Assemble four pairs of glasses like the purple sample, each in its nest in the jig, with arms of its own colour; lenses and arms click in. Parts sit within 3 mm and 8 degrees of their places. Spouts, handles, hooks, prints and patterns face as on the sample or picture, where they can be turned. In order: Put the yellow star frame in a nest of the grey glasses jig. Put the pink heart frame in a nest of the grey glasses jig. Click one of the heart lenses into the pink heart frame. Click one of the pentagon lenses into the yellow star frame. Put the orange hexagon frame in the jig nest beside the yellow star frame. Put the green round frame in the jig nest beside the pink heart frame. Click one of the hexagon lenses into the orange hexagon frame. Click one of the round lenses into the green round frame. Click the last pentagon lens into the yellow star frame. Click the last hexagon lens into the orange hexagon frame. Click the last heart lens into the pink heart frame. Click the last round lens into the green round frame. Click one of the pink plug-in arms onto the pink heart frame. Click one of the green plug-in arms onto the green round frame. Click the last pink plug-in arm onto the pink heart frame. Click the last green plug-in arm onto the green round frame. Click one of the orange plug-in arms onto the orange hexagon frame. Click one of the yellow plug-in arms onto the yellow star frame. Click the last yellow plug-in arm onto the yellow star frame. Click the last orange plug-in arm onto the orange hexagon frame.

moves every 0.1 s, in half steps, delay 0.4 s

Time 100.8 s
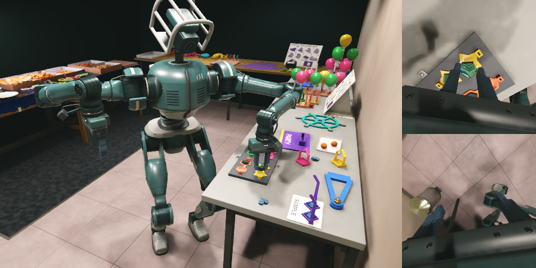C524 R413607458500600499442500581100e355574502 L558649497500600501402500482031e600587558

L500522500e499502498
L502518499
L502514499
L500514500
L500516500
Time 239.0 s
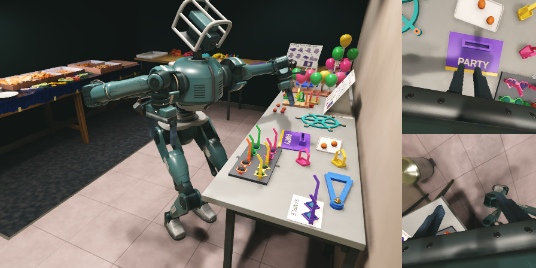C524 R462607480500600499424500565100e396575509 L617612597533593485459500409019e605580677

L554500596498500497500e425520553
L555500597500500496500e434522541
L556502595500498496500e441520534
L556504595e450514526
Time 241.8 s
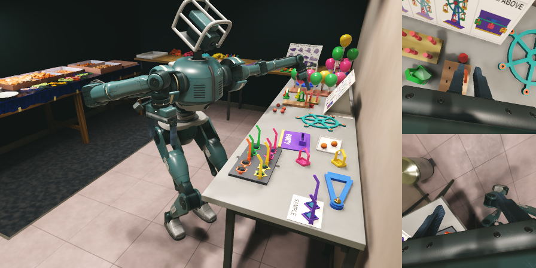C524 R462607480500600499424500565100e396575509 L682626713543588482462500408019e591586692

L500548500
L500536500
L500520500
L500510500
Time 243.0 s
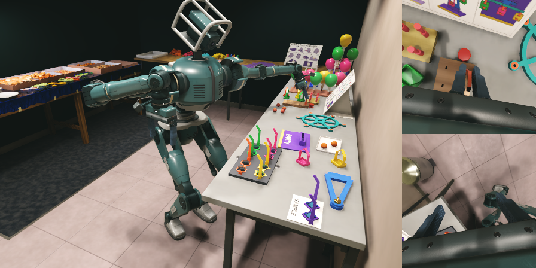C524 R462607480500600499424500565100e396575509 L682641714543588482461500408005e590592692

L500478500
L498454497
L488438477
L475436456
L461446433
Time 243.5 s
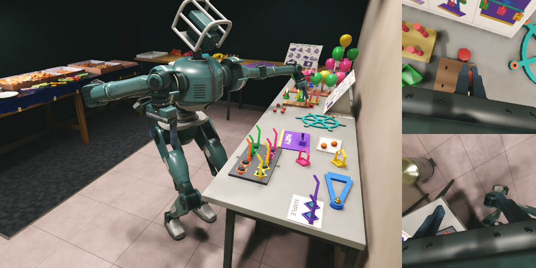C524 R463607480500600499424500565100e396575509 L682640714543588482461500408005e590592692

L452462415499500498500
L448470405e444516527
L447472403
L449472402
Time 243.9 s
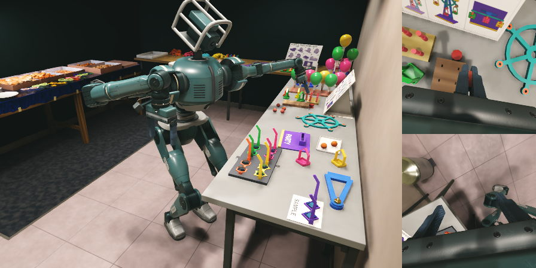C524 R462607480500600499424500565100e396575509 L676626702543588483461501408005e581590698

L448472405
L448470405
L448472405498502501500e490500504
L449472402e500502500
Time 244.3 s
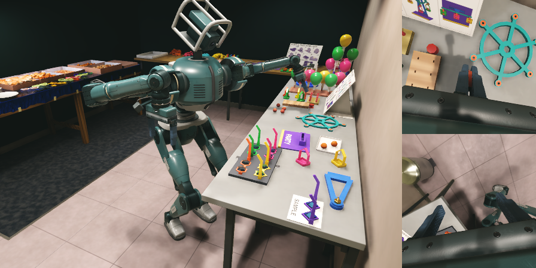C524 R462607480500600499424500565100e396575509 L667621685544588483462501408005e570592703

L449472402e508498497
L447476403e512492497
L448480405e523492491
L449482402
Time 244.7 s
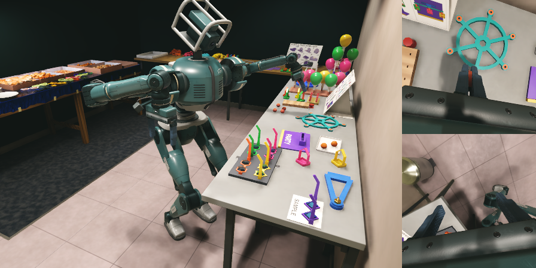C524 R462607480500600499424500565100e396575509 L656615664544588482461501408005e567591704

L449486402498502501500
L447492403
L447494403e554490474
L447496403500502500500
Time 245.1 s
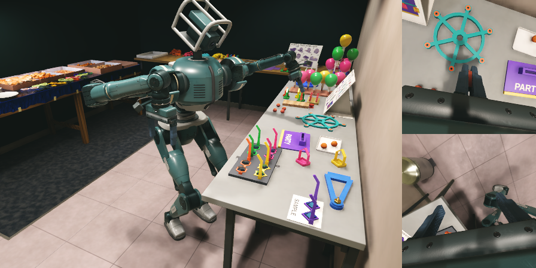C524 R462607480500600499424500565100e396574509 L644610641544588482461501408005e572589703

L446498402
L445500403
L444502405
L441500407
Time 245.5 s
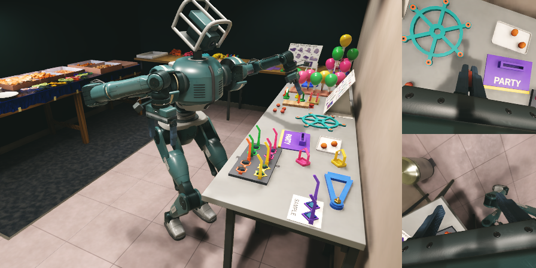C524 R462607480500600499424500565100e396575509 L634609623544588482460501408005e583586698

L438500407
L436500408
L434500412498502501500
L432500413e556478378
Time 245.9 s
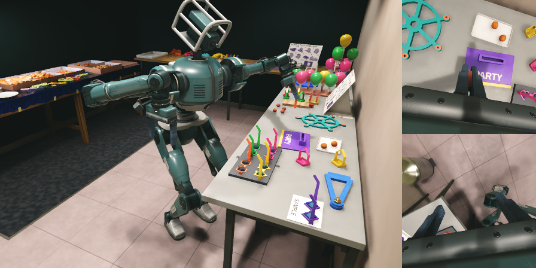C524 R462607480500600499424500565100e396575509 L621609599544588482460501408005e600581684

L431500415
L430498414
L428500413
L428500413e502460362
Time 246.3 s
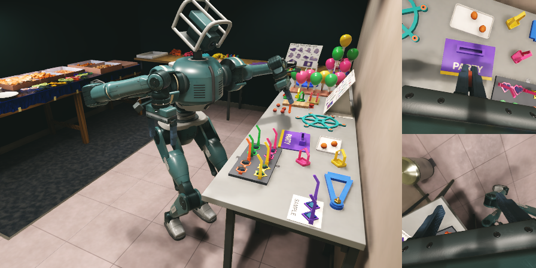C524 R462607480500600499424500565100e396575509 L608609583544588481459500409005e615577660

L427500416500502500500e485436377
L428500418e470428387
L429500415e461444388
L429500415e451450394
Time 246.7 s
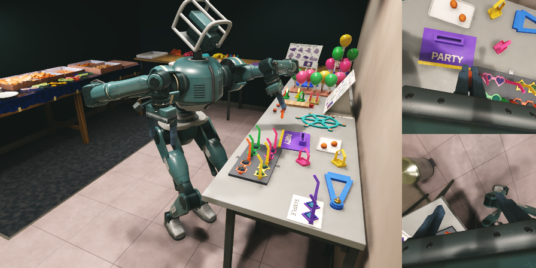C524 R463607480500600499424500565100e396575509 L592609562544588481459501409005e620571629

L430500417e446462402
L429502415e442480402
L429508415e439496406
L431518418e438506414
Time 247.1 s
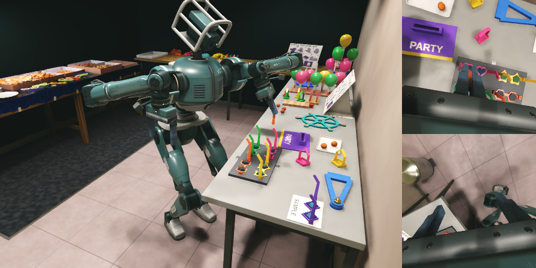C524 R462607480500600499424500565100e396575509 L579609546544588481459501409005e612557605

L431526418498502501500e435514421
L435536421e434520428
L436546422
L439554427500502500500
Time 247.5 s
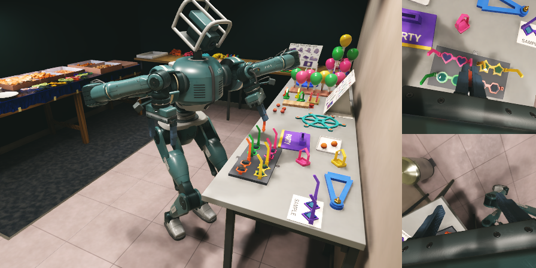C524 R462607480500600499424500565100e396575509 L564611527544588481459501409005e599555584

L444560431
L451558439
L457552446
L467542457
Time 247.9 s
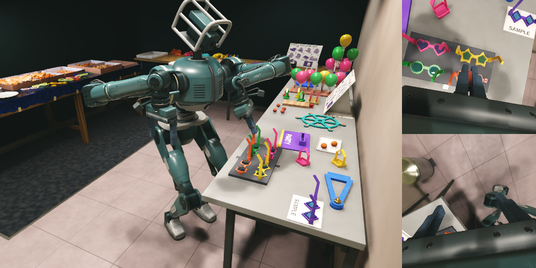C524 R462607480500600499424500565100e396575509 L550620511544588481458501409005e584561568

L477532470
L488518484
hold
hold
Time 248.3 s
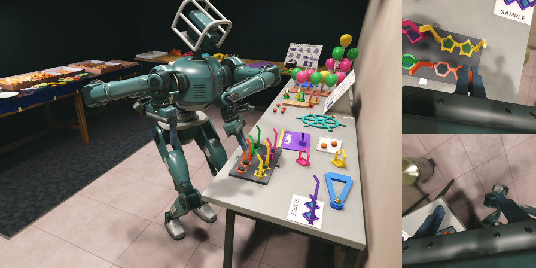C524 R462607480500600499424500565100e396575509 L541631499544588481458501409005e571569560

hold
L500510500
L501522502
L501526502
L500524500
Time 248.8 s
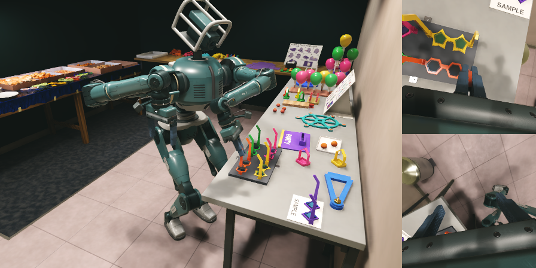C524 R462607480500600499424500565100e396575509 L539633497544588480458501409005e569571559

L500518500
L500514500
L502512499
L502514499
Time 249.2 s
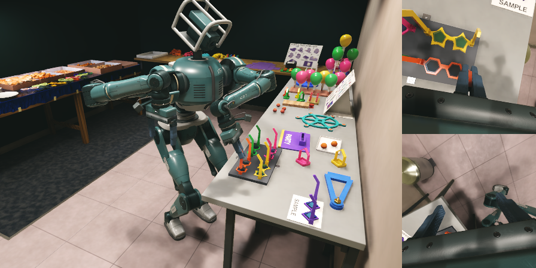C524 R462607480500600499424500565100e396575509 L539638497544588480458501409005e569574559

L502516499
L502518499
hold
L502518499
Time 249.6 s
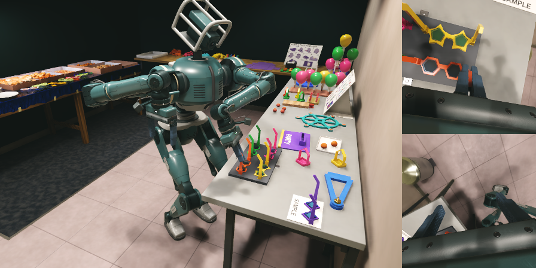C524 R462607480500600499424500565100e396575509 L539640497544588480458501409005e569576558

hold
hold
L500508500
L500500500
hold
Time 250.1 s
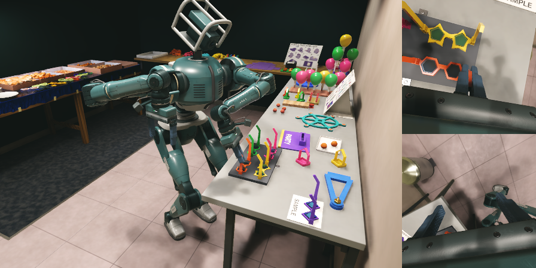C524 R462607481500600499424500565100e396575509 L539641497544588480458501409005e569576558

L500498500500500500514
hold
hold
L498500501
L498496501
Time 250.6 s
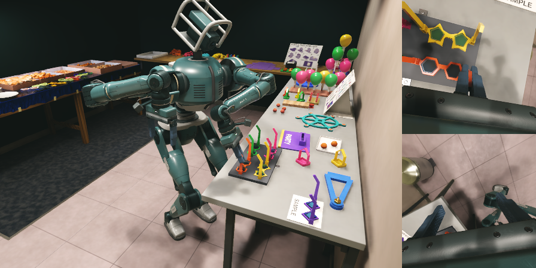C524 R462607480500600499424500565100e396575509 L539641497544588480458501409011e569576558

L500478500
L501454502
L498426508500502500500
L493408516500504500540
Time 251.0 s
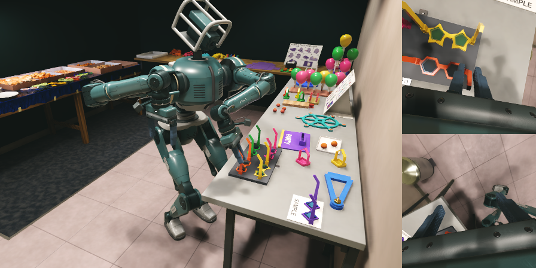C524 R462607480500600499424500565100e396575509 L539640497544588480458501409019e569576558

L489402528500510500540e515440517
L483404541500514500540e518438522
L477416561500516500540e522446524
L469434576500518500540e520442528
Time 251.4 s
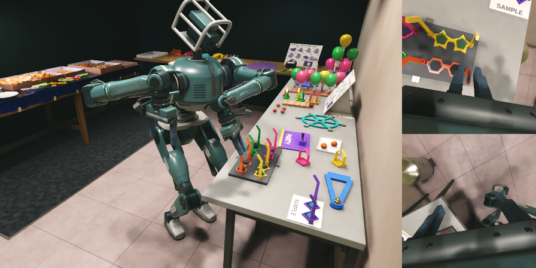C524 R462607480500600499424500565100e396575509 L539626499543588479456500410024e571569560

L465448588500518500540e513438529
L463458593502518499540e507434534
L463464596502516499500e502436534
L462468594501516502500e499450529
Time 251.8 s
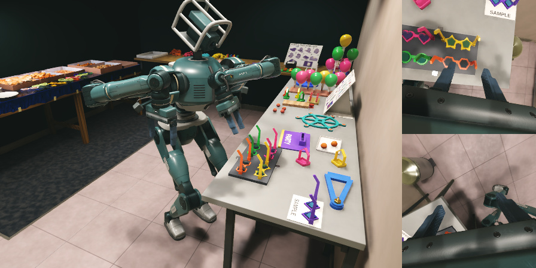C524 R462607480500600499424500565100e396575509 L534608511540588474446500416060e575556565

L465472585501512502500e494456525
L471476572503508501500e486450527
L476482557e484458524
L483488541
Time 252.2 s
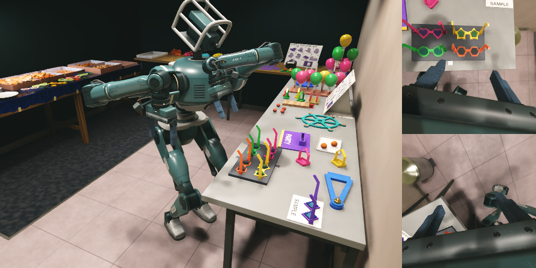C524 R462607480500600499424500565100e396575509 L525599530537588468435500424096e576543572

L492494521
L497498507
L500500500500500500500
L500502500
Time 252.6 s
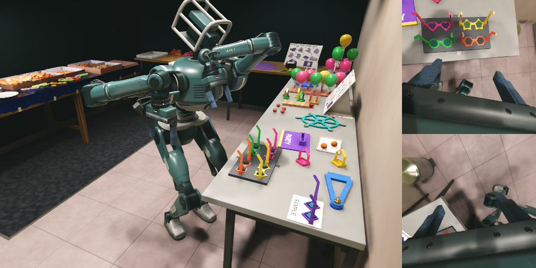C524 R462607480500600499424500565100e396575509 L520595543535588468433500426100e573535577

hold
hold
hold
hold
hold
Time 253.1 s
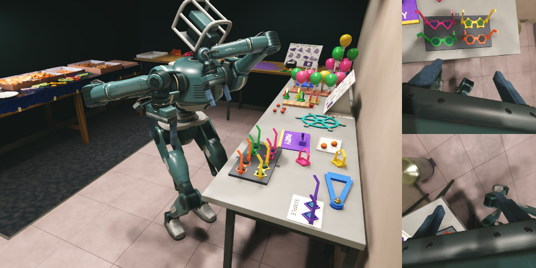C524 R462607480500600499424500565100e396575509 L520595544535588468432500426100e573534577

hold
hold
hold
hold
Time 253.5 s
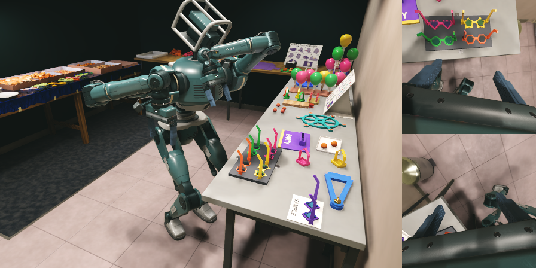C524 R462607480500600499424500565100e396575509 L520595544535588468433500426100e573534577

hold
hold
hold
hold
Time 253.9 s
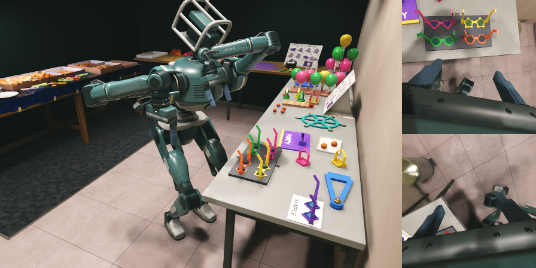C524 R462607480500600499424500565100e396575509 L520595544535588468433500426100e573534577

done
